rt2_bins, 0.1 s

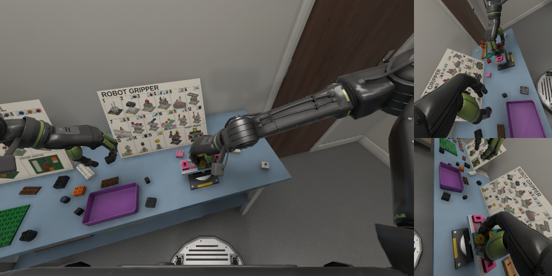R 378 16 951, 3 -1 -100, 45 90 1, 29, tips 15 25 124, 23 69 125, 7 69 125, -10 40 65, -22 39 58. L 338 306 1037, 1 0 -100, -64 77 0, 31, tips 15 -24 124, 24 -70 126, 6 -70 125, -10 -40 66, -21 -39 59. Base. Head 0 49. Camera 100 1 1403, 66 0 -75, 0 -100 0

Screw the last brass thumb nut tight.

0 128 128 128 127 129 141 177 128 128 128 128 128 128 128 128 128 128 128 128 128 128 129 128 128 128 128 128 128 172 128 128 128 128 128 128 128 128 128 128 128 128 128 128 128 128 128 128 128 128
